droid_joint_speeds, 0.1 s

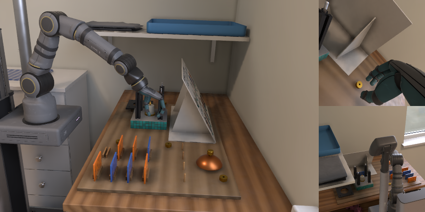R joints 13 17 -2 103 23 26 -33, 548 -84 942, 0 0 -100, 100 2 0, 23, tips 13 22 105, 20 57 106, 5 57 106. Torso joints 495. Base. Camera 630 -1106 1344, -6 94 -34, 100 7 3

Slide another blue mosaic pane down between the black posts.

[0.75, 0.40, 0.31, -0.21, 0.54, 0.07, -1.01, 0.72, 0.000, 0.000, 0.000, 0.000, 0.000, 0.000, 0.000, 0.000, 0.000, 0.000, 0.000, 0.000, 0.00]
